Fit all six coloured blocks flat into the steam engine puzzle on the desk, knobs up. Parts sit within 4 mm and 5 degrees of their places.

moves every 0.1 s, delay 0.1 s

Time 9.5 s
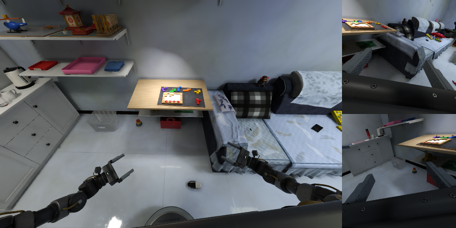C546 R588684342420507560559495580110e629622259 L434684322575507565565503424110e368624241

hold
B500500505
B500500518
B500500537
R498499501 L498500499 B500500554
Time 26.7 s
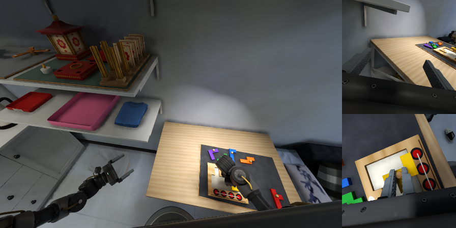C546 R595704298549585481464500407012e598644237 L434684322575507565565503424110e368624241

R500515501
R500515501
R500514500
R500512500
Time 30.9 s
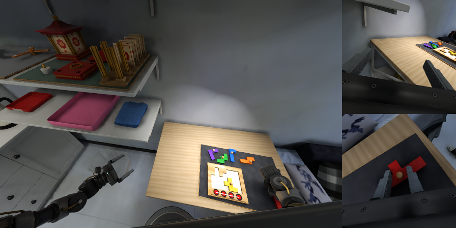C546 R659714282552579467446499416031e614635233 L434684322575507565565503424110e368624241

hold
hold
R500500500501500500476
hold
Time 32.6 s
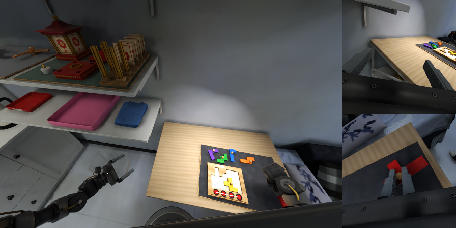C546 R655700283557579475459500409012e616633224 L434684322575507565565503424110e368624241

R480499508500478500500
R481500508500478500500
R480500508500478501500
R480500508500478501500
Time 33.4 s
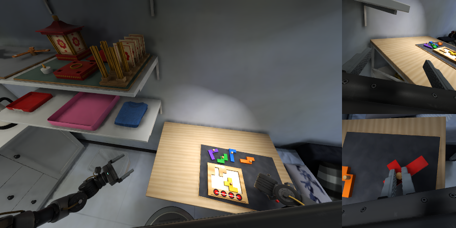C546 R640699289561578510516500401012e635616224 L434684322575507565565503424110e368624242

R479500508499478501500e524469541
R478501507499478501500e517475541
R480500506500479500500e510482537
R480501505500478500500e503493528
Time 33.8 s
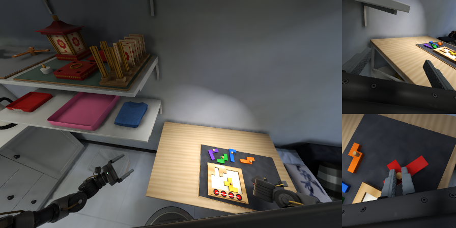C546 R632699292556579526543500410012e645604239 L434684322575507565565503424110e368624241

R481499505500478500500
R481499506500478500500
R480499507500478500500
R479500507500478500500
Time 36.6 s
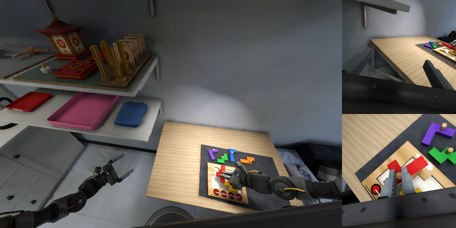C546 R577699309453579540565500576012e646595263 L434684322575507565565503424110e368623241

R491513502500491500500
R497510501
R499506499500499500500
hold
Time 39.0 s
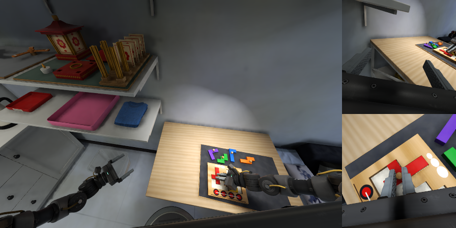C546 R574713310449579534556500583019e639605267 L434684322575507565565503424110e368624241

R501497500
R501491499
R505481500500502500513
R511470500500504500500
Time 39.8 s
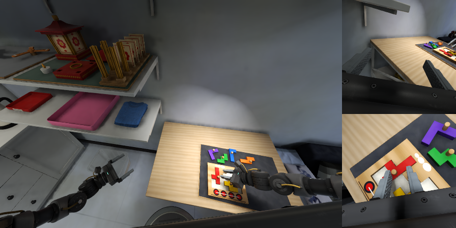C546 R583702311452579539563500577031e646595264 L434684322575507565565503424110e368624241

R554499520500521500500
R552499520500521500500
R553499519500521500500
R553499520500521500500
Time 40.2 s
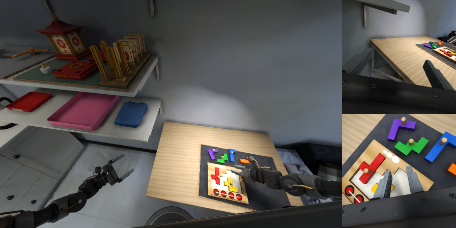C546 R602701318464579550581500558031e648591261 L434684322575507565565503424110e368624241

R553500519500521500500
R554499520500521500500
R553500519500521499500
R553502519500521499500e498502505
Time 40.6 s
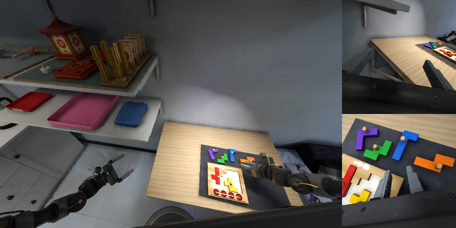C546 R622701325478579557594501534031e650590259 L434684322575507565565503424110e368624241

R545507516500518499500
R537513513500514500500
R523516508500509500500
R512513504
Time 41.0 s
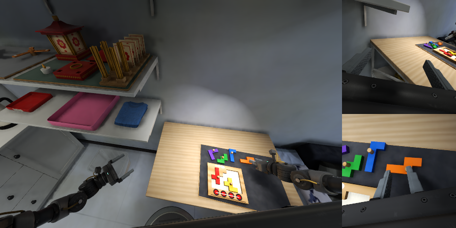C546 R640703332493579561599500511031e648592261 L434684322575507565565503424110e368624241

R503507501
R500503500
hold
hold
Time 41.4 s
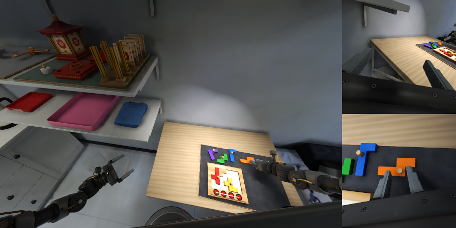C546 R643707333495579561600500507031e646595262 L434684322575507565565503424110e368624241

hold
R499504502
R499509505
R499517508
R500521510500501500500
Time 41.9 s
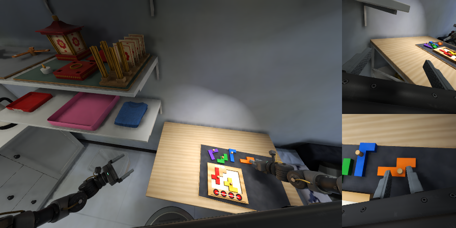C546 R643708333495579561600500508031e645597263 L434684322575507565565503424110e368624241

R499520508
R500514505
R500507502
hold
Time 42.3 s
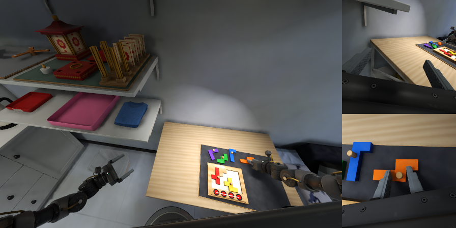C546 R643715336495579561600500507031e641604265 L434684322575507565565503424110e368624241

hold
R500500499500500500476
hold
hold
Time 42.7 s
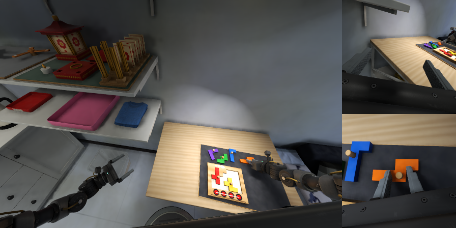C546 R643716337496579561600500507031e640605265 L434684322575507565565503424110e368624241

hold
hold
hold
R500498500
R500493500
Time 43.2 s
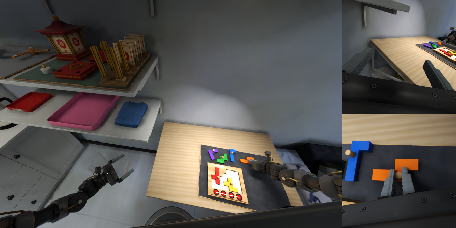C546 R643716336496579561600500507012e640605265 L434684322575507565565503424110e368624241

R500484500
R499468499500502500500
R496456497500505500500
R490460491500511500500
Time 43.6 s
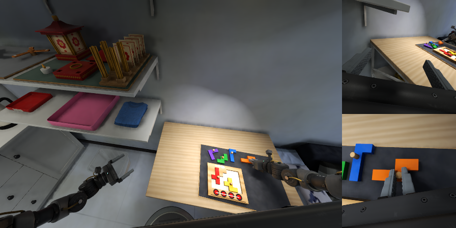C546 R642711336496579561600500506012e643600264 L434684322575507565565503424110e368624241

R484474485500517500500
R480489482500521500500
R481496482500522500500
R480500482500522500500
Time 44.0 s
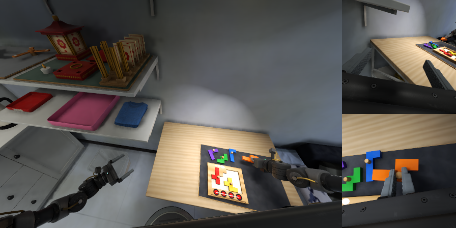C546 R638699332508579561599500487012e649590260 L434684322575507565565503424110e368624242

R480501481500523500500
R480501480500523500500
R481500480500523500500
R481500481500522500500
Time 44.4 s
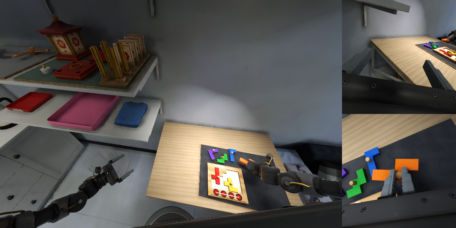C546 R630699325525579556591500458012e648594259 L434684322575507565565503424110e368624241

R480500481500522499500
R480500481500523499500
R480500481500523500500
R481500481500523500500
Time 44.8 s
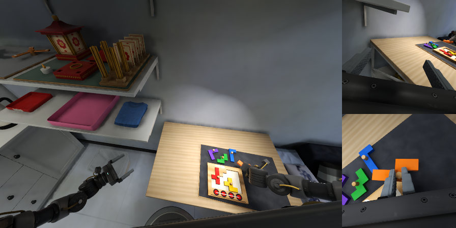C546 R623699317541579546575500434012e644601259 L434684322575507565565503424110e368624241

R480501480500522500500
R480500480500522500500
R480500480500522500500
R481500479500523500500
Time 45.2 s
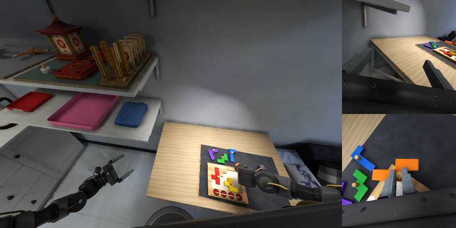C546 R615699310552579533553500415012e638612254 L434684322575507565565503424110e368624241

R481499481500523499500
R480500481500523499500
R480501482500522499500
R483507483500519500500
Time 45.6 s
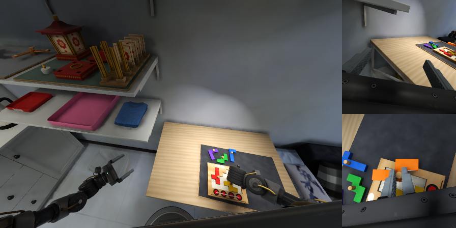C546 R608699303559579516526500403012e628625245 L434684322575507565565503424110e368624242

R486511487500515500500
R491513491500510500500
R496511496
hold
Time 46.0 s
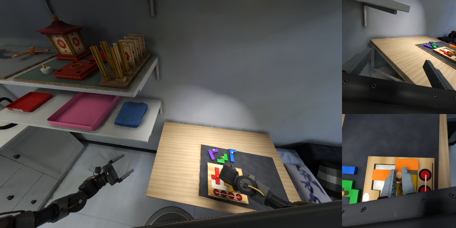C546 R602703297561579503505500400012e620632244 L434684322575507565565503424110e368624241

hold
hold
R499503501
R499507501
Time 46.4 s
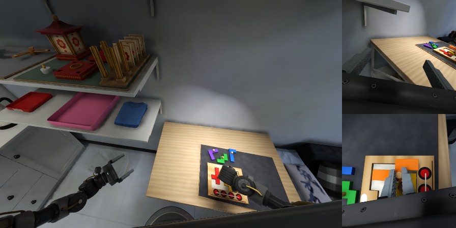C546 R602704297561579502504500400012e619632244 L434684322575507565565503424110e368624241

R499513501
R500515500
R500515500
R500514500
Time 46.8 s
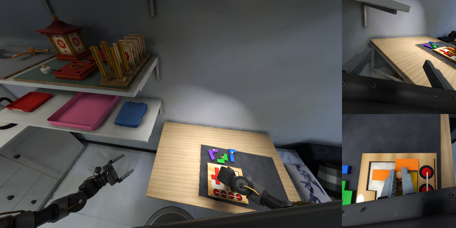C546 R602709297562579502504500400012e618633245 L434684322575507565565503424110e368624241

R500512500
R499510500
hold
R500502500
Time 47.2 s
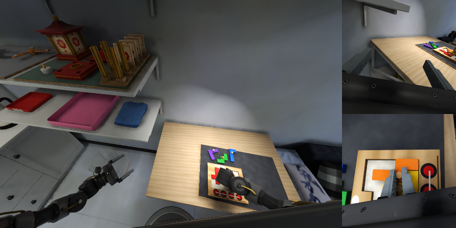C546 R602713297562579502504500400012e617634247 L434684322575507565565503424110e368624241

hold
hold
R500500500500500500510
R500500500500500500506
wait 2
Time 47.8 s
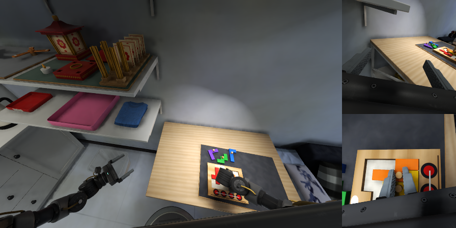C546 R602713297561579503504500400018e617634247 L434684322575507565565503424110e368624241

R499497500
R498490500
R496479504500501500513
R493468512500502501500
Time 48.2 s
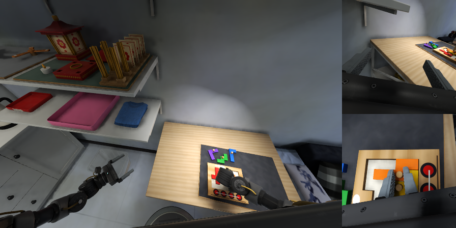C546 R601711297561579502504500400018e617634246 L434684322575507565565503424110e368624241

R491469527500505502500
R490479544500508503500
R490491556500511504500
R489497562500512504500
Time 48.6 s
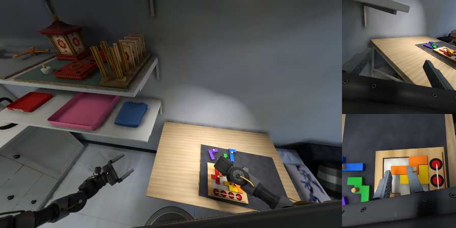C546 R598702309559581498497500400031e613636248 L434684323575507565565503424110e368624242

R489499563500512505500
R489501563501511505500
R491505556501510504500
R493512546502508503500
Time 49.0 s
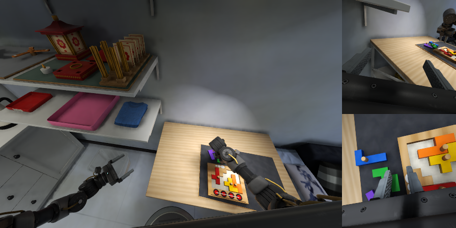C546 R595702332553584489481499402031e597641265 L434684322575507565565503424110e368624241

R495515531501506502500
R498514516
R500509506
R500504500
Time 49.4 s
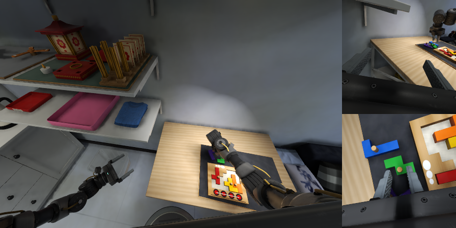C546 R593707342550585486474499403031e588639278 L434684322575507565565503424110e368624241

hold
hold
hold
R502505500
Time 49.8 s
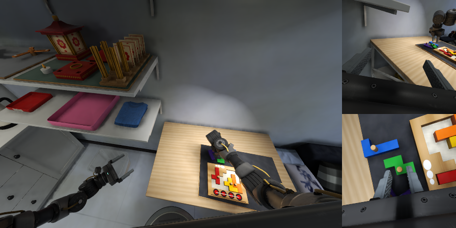C546 R593707343550586487475500403031e588639278 L434684322575507565565503424110e368624241

R505509499
R508517497
R510521497
R508520498
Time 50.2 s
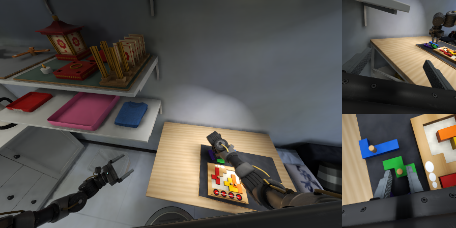C546 R595711342550586487475500403031e588639279 L434684322575507565565503424110e368624241

R504514499
R501506500
hold
R500500500
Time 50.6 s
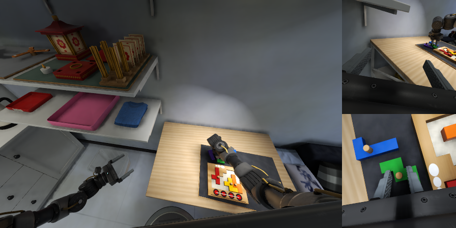C546 R596716342550586487475500403031e587639279 L434684322575507565565503424110e368624241

R500500500500500500476
hold
R500500500
hold
hold
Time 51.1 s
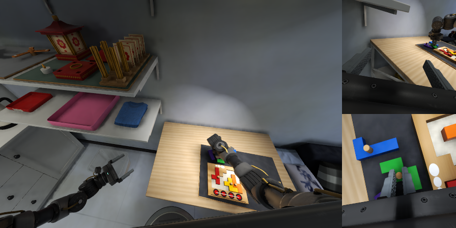C546 R596716342550586487474500403013e587639279 L434684322575507565565503424110e368624241

hold
R500499500
R500493500500500500504
R501484500
R501469499500498500500
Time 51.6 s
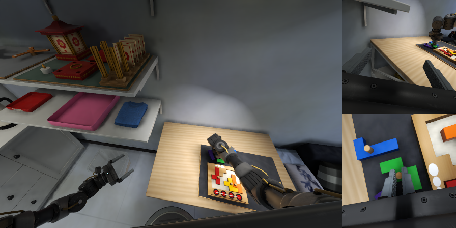C546 R596715342550586487475500403012e587639279 L434684322575507565565503424110e368624241

R500458498500495500500
R499462496500489500500
R499474493500483500500
R499488492500479500500
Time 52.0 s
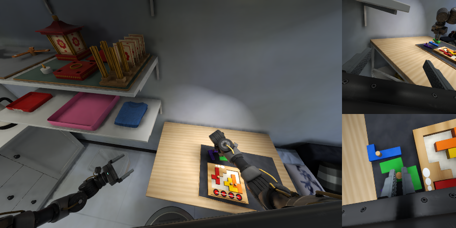C546 R596701341551586492483500401012e592640274 L434684322575507565565503424110e368624241

R499495492500478500500
R499499493500478500500
R499500492500478500500
R499500492500478500500
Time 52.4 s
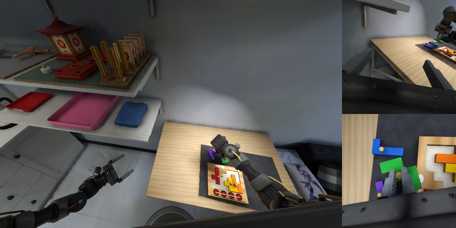C546 R596699338551586506512500401012e599640266 L434684322575507565565503424110e368624241

R498500492500478500500
R498500492500478500500
R498501492500478500500
R498500492500478500500
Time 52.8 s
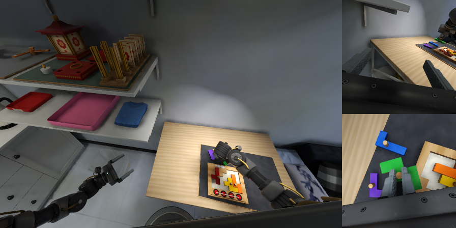C546 R595699335547586521540500408012e607638259 L434684322575507565565503424110e368624241

R498500492499478500500
R498500492499478500500e523488487
R498500492500478500500
R498500492500478501500
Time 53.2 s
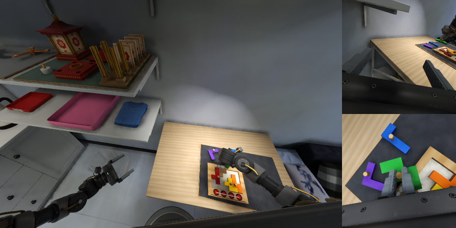C546 R594699332540586533564499423012e616633255 L434684322575507565565503424110e368624241

R498499492500478501500
R497500492500478500500
R498500492500478500500
R498500492500478500500
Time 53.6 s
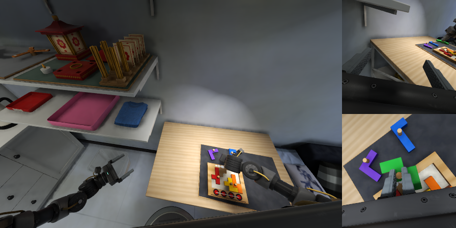C546 R593699329529586543583500445012e626625253 L434684322575507565565503424110e368624241

R498500492500478501500
R497500491500478500500
R497500491500478500500
R497500491500478500500
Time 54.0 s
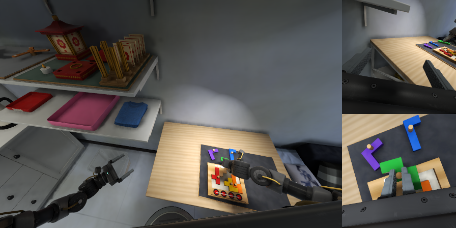C546 R592699326515586549596500470012e635616254 L434684322575507565565503424110e368624241

R498500491500478500500
R498500491500478500500
R497500491500478500500
R497500491500478501500
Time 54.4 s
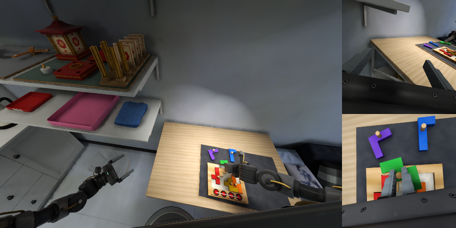C546 R592699323501586551600499499012e640609253 L434684322575507565565503424110e368624241

R497499491500478501500
R498500491500478500500
R498500491500478500500
R498500491500478500500
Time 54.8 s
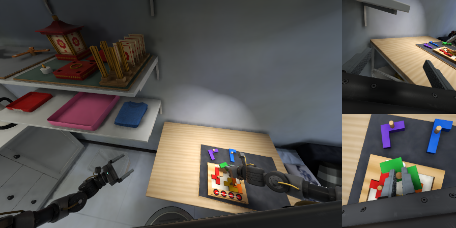C546 R590699319486586550596500527012e644604253 L434684322575507565565503424110e368624241

R498499490500478500500
R497499490500478500500
R497500490500478500500
R497500491500478500500
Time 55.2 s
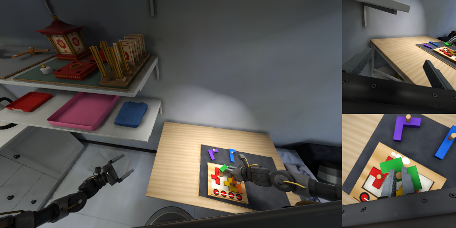C546 R590699316473586544585500553012e646599254 L434684322575507565565503424110e368624241

R498500491500478500500
R498500490500478500500
R498500490500478500500
R498500490499478500500
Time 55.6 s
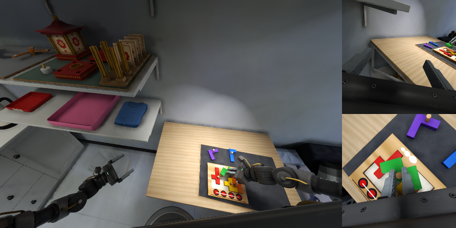C546 R589699312462586535566499575012e647596256 L434684322575507565565503424110e368624241

R498499490499478500500
R498500491500478500500
R498501491500479500500
R498507491500481500500
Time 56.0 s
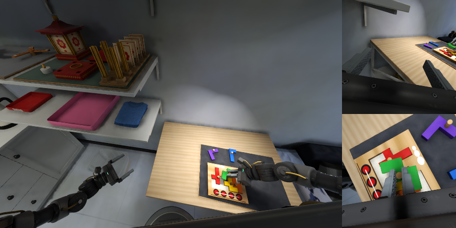C546 R588699309454586522542500591012e648595258 L434684322575507565565503424110e368624241

R499511493500485500500
R499512496500491500500
R499510498
R500506499
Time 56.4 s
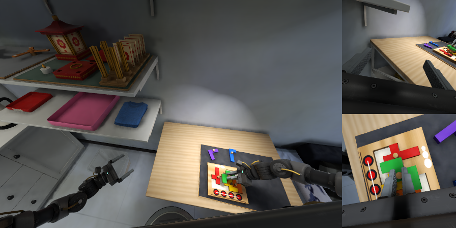C546 R587703306450586513526500597012e646597261 L434684322575507565565503424110e368624241

hold
hold
hold
R499503501
R499507501
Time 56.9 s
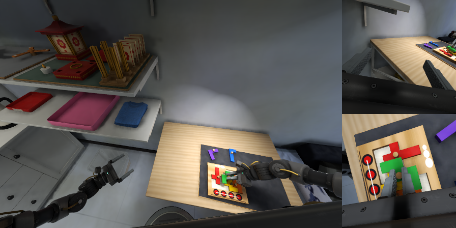C546 R587704306450586513526500597012e645598261 L434684322575507565565503424110e368624241

R499512501
R500515500500499500500
R500516500
R500515500500500500500
